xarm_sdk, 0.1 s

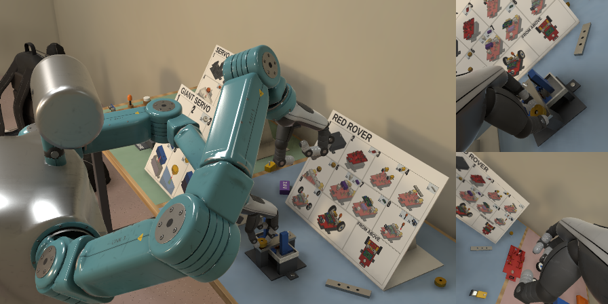R 520 -249 423, 0 0 -100, 100 0 0, 19, tips 17 23 106, 17 71 107, 6 43 74. L 554 -9 77, 0 0 -100, -99 -12 0, 9, tips 19 -30 124, 15 -63 125, 6 -45 63. Base. Camera 84 -1022 928, 31 82 -48, 93 -37 -2
right.set_servo_cartesian([520.3, -248.6, 422.7, -180.0, 0.1, 90.2])
right.set_gripper_position(169)
right.move_thumb(16.5, 22.9, 106.1)
right.move_index(16.8, 70.9, 107.3)
right.move_middle(6.5, 43.2, 74.2)
left.set_servo_cartesian([554.4, -8.9, 77.2, -179.9, 0.2, -83.3])
left.set_gripper_position(75)
left.move_thumb(19.2, -30.5, 123.8)
left.move_index(15.2, -63.2, 125.0)
left.move_middle(6.4, -44.7, 63.2)
base.move(0.0, 0.0, 0.0)

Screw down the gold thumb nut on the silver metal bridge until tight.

right.set_servo_cartesian([520.2, -248.8, 422.8, -180.0, 0.1, 90.2])
left.set_servo_cartesian([554.3, -9.0, 77.2, -179.9, 0.2, -91.8])
left.set_gripper_position(0)
left.move_thumb(17.1, -54.5, 114.7)
left.move_index(20.2, -37.2, 115.0)
left.move_middle(6.4, -44.7, 62.9)
base.move(-0.1, -0.1, 0.0)
